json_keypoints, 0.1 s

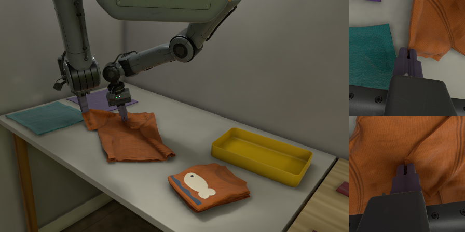R 411 52 29, -2 -24 -97, -8 -97 24, 3. L 435 216 63, -2 -17 -98, -92 -38 8, 2. Base. Camera -877 160 612, 89 -23 -40, -22 -97 6
{"right": {"points": [413.4, 80.2, 145.3, 412.0, 62.7, 26.1, 410.1, 40.7, 31.5]}, "left": {"points": [437.4, 237.0, 181.5, 425.1, 211.9, 64.3, 445.7, 220.5, 62.4]}, "base": [0.0, 0.0, 0.000]}

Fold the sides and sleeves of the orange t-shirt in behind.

{"right": {"points": [413.6, 81.6, 145.8, 413.1, 76.6, 23.8, 409.5, 33.1, 33.8]}, "left": {"points": [437.6, 236.8, 181.6, 424.1, 211.1, 64.5, 447.1, 220.7, 62.4]}}
